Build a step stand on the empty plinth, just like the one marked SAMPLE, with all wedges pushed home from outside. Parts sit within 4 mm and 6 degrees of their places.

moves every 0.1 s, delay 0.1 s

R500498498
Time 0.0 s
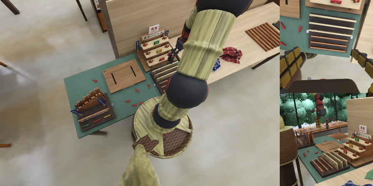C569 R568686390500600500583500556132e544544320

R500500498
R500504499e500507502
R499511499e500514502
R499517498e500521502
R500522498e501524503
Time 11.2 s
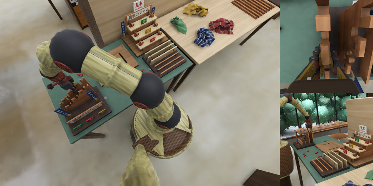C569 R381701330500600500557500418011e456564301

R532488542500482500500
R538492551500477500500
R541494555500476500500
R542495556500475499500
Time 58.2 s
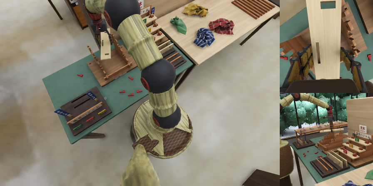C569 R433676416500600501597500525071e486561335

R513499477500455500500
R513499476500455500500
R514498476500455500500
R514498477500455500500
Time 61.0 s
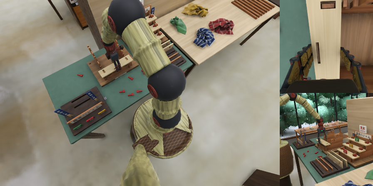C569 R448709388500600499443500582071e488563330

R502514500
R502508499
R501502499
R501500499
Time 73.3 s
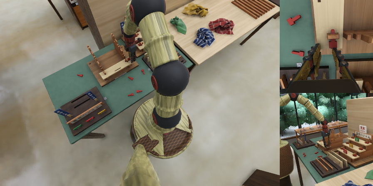C569 R479710407500600500444500583032e503563339

hold
R499499498
hold
hold
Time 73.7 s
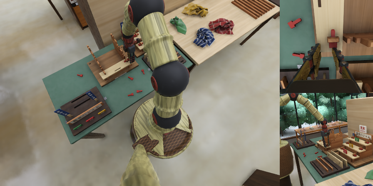C569 R478710406500600500444500583032e502563339

hold
R503491501
R505483501500500500508
R506476494500502500500
R505479482500504500500
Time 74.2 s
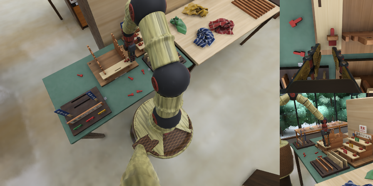C569 R479705405500600500444500583032e504560336

R506489466500507500500
R509503451500509500500
R512515440499511500500
R513521435499513500500
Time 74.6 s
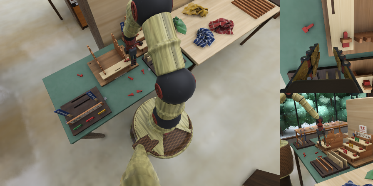C569 R482705389500600500454499589040e506554327

R513523433499514500500
R513523432499513500500
R513523433499513500500
R513523435500513501500
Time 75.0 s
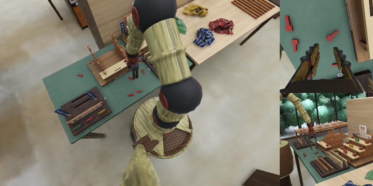C569 R487715362500600500472500596040e506552320

R512520442500512501500
R510516451499509500500
R507511465499506500500
R505508478499504500500
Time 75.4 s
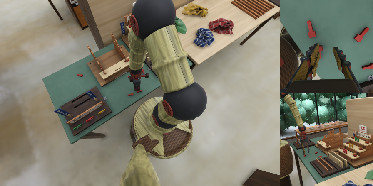C569 R491722343500600500485499599040e505553316

R503503489
R502500496499501500500
hold
hold
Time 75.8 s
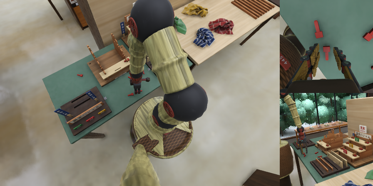C569 R491723340500600500487500599040e504554315

hold
hold
R501503499
R501508499
R501511499
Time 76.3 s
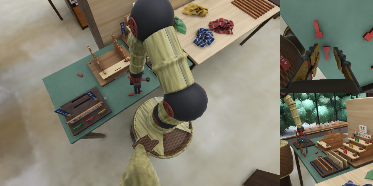C569 R491724340500600500487500599040e504554316

R501510500
R501508500
R501506499
R501503499
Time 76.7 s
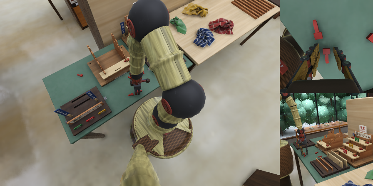C569 R491729340500600499487501599040e502558320

R501500499
hold
R501498500501500500469
hold
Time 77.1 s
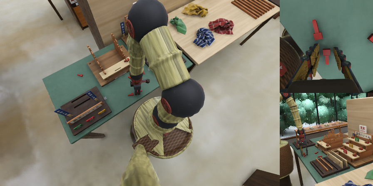C569 R491729340500600500487500599040e502558320

hold
hold
hold
hold
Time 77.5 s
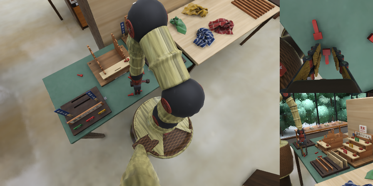C569 R491729340500600500487500599024e502558320

hold
hold
hold
hold
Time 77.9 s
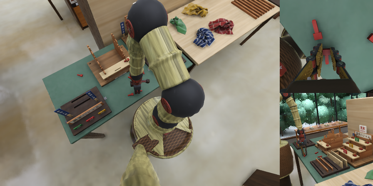C569 R491729340500600500487500599021e502558320

hold
hold
R497491500500499500500
R492482502500498500500
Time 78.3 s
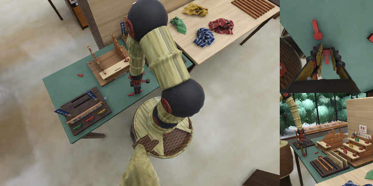C569 R491728340500600500487500599021e502558319

R477475508500496500500
R461474512499494500500
R446473518499491500500
R438474520499489501500
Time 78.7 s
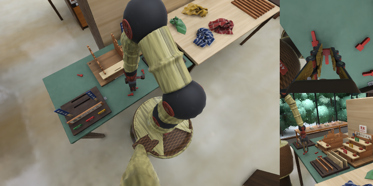C569 R477719345501600500479500598021e498552314

R435475521499489501500
R434476521500489501500
R434477521500489501500
R434478521500488501500
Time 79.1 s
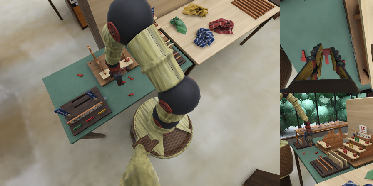C569 R451709353501600500464500593021e489552312

R434479522499488502500
R435481522500489502500
R439485520500490501500
R445491518500491501500
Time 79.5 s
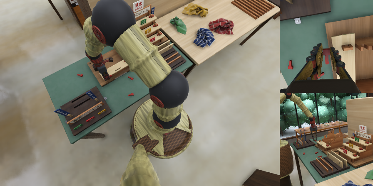C569 R425702362501600500450501587021e479556315

R458501513500493501500
R472510509500495501500
R487516504
R497516501
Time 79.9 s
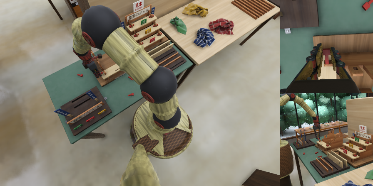C569 R413704366501600499444501583021e472562318

R502510500
hold
hold
hold
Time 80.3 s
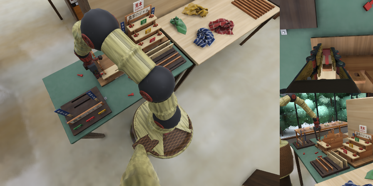C569 R412708366500600499444500583021e470565319

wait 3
R502498500
hold
R502498500
R502498500
hold
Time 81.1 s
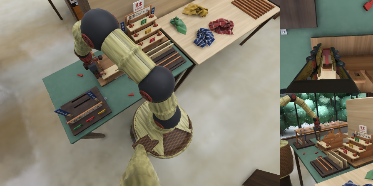C569 R413708367500600499444500583021e470565320

hold
R503500501501500501500
R506502503502500501500
R507502504502500501500
R506500504
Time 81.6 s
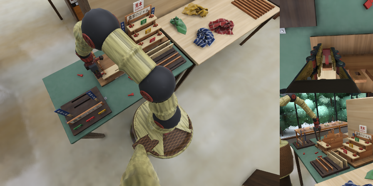C569 R414710368499600501444499583021e471565320

R504499502
R503500501
hold
hold
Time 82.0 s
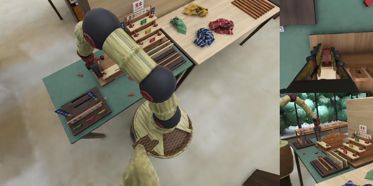C569 R415710368499600501444498583021e471565320

R502499500500500500511
hold
hold
hold
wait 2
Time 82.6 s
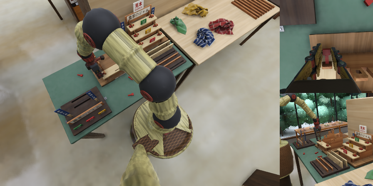C569 R415710368499600501444498583032e471565320

hold
hold
R492497493
R486496487499499500500
R492496482
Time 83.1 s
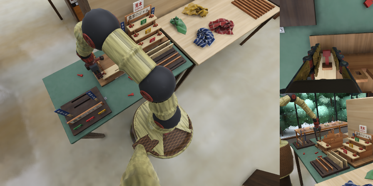C569 R413710367499600501444498583032e470565320

R506497483499500500500
R515498492
R517498503
R517499510
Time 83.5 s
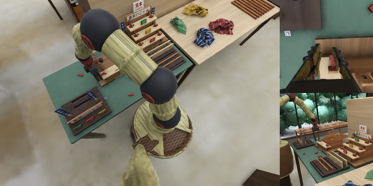C569 R415709363499600501444499583032e471563318

R516499511
R513498508
R509498505
R505498502
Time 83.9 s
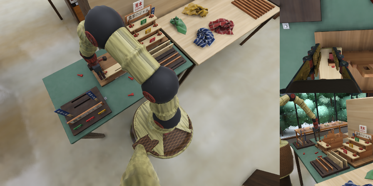C569 R420709366499600500444500583032e474562319

hold
hold
hold
R499491498500500500495
R498483497
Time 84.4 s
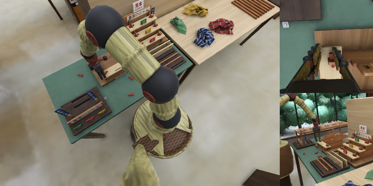C569 R420709366500600500444500583032e474562319

R504475499
R516474503
R534480509
R549490513
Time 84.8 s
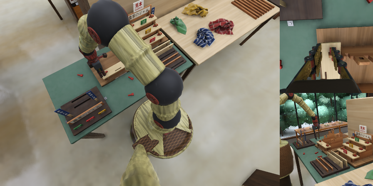C569 R425700368499600501444499583027e480556317

R561500517
R565504519
R567507519
R568507518
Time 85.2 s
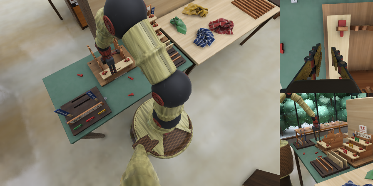C569 R450701374498600500444499583027e492553320

R568507518
R568507519
R568508519
R568508518
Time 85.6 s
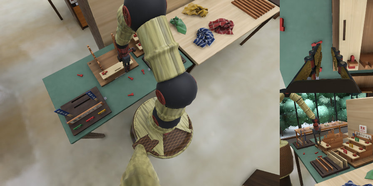C569 R473705380498600500444499583027e501552323

R568506519
R568507519
R568507519
R568508518
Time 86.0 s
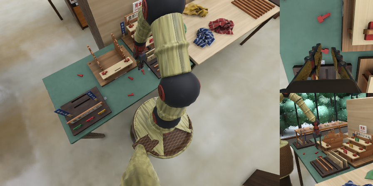C569 R503708389498600500444499583027e516554330

R568507518
R568507518
R567507519
R567508518
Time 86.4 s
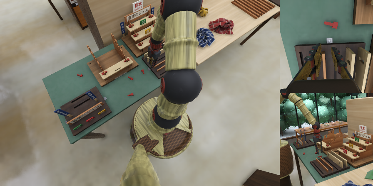C569 R526711395498600500444499583027e526556334

R566507518
R564506518
R557505516
R548504513
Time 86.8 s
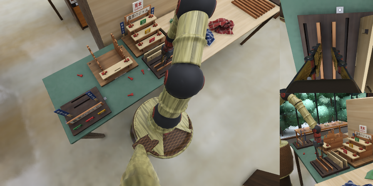C569 R551715402498600500444499583027e539561339

R534503508
R522501505
R510499503
hold
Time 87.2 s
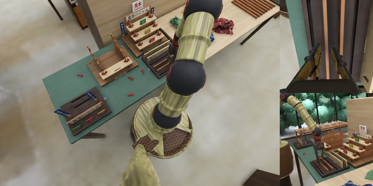C569 R564716405499600500444499583027e547565342

hold
hold
hold
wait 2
R498498498
